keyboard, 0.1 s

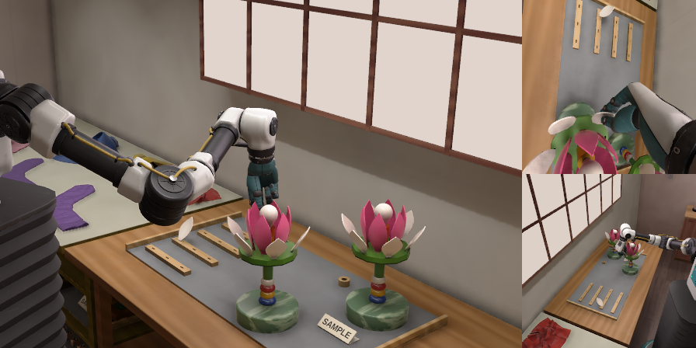R 4 681 1652, 13 87 -47, -8 48 87, 0, tips 15 38 125, 24 50 126, 7 52 125, -10 41 61, -22 40 55. Base. Camera 915, 0 33 94, 100 -1 0

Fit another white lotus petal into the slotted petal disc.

> f1
